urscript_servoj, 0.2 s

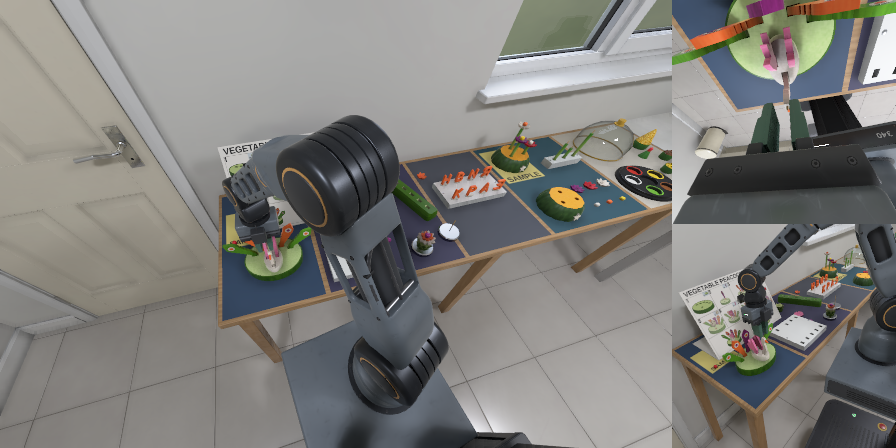R joints -21 21 112 3 50 29, 437 155 928, -6 1 -100, -16 -99 0, 16. Torso joints 474. Base. Head -24 52. Camera 9 136 1496, 57 -25 -78, -40 -92 0
servoj([-0.3737, 0.3677, 1.9481, 0.0463, 0.8789, 0.5073])
rq_move(210)
set_torso([0.474])
set_base([0.000, 0.000, 0.0000])
set_head([-0.4104, 0.8999])

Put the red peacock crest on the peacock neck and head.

servoj([-0.3854, 0.4569, 1.7328, 0.0507, 1.0180, 0.5708])
rq_move(178)
set_base([0.000, 0.000, 0.0005])
set_head([-0.4078, 0.8988])
